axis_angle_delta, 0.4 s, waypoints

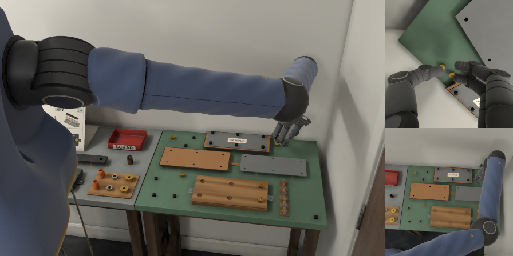R 684 -866 872, 11 0 -99, -65 76 -7, 20, tips 0 -22 159, 15 20 160, -15 20 160. Base. Camera -704 -554 1909, 82 5 -57, 4 -100 -3

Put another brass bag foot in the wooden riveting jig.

position: 2.1 -1.1 0.1; rotation: -0.38 -0.36 0.85 2.0; thumb: 0.0 0.1 -0.1; index: 0.0 0.0 0.0; middle: 0.0 -0.1 0.0
base: 0.0 0.0 0.0
